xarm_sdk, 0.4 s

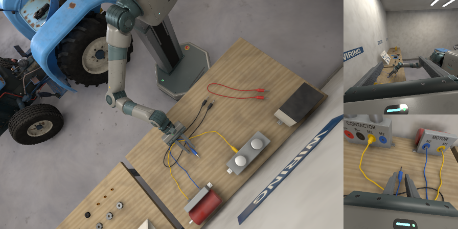R 641 -545 48, 72 -11 -69, -15 -99 0, 30. L 545 87 572, -18 -98 -7, -98 17 10, 128. Base. Camera 837 -505 1181, -33 4 -94, 77 59 -24
right.set_servo_cartesian([640.7, -545.0, 48.0, -179.9, -46.5, -8.7])
right.set_gripper_position(198)
left.set_servo_cartesian([544.6, 87.1, 572.5, 126.2, -83.1, -46.5])
left.set_gripper_position(850)
base.move(0.0, 0.0, 0.0)

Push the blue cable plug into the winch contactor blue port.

right.set_servo_cartesian([660.7, -547.8, 19.9, -179.7, -46.7, -8.9])
left.set_servo_cartesian([545.1, 86.9, 572.3, 126.0, -83.1, -46.3])
base.move(0.2, 0.0, 0.0)
